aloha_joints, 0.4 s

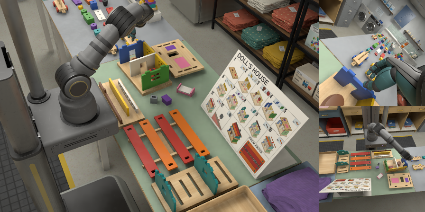R joints -4 48 42 84 8 39 -69, 431 370 153, -2 4 -100, -7 100 4, 17, tips 13 25 105, 20 55 106, 6 54 105. Torso joints 578. Base. Camera -93 -981 1103, 32 64 -70, 90 -45 0
[-0.068, 0.836, 0.742, 1.458, 0.144, 0.679, -1.200, 0.21, 0.013, 0.025, 0.105, 0.020, 0.055, 0.106, 0.006, 0.054, 0.105, 0.578, 0.000, 0.000, 0.000]

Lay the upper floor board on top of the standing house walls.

[-0.074, 0.839, 0.738, 1.453, 0.142, 0.680, -1.197, 0.22, 0.013, 0.024, 0.105, 0.020, 0.055, 0.106, 0.006, 0.054, 0.105, 0.578, 0.000, 0.018, 0.000]
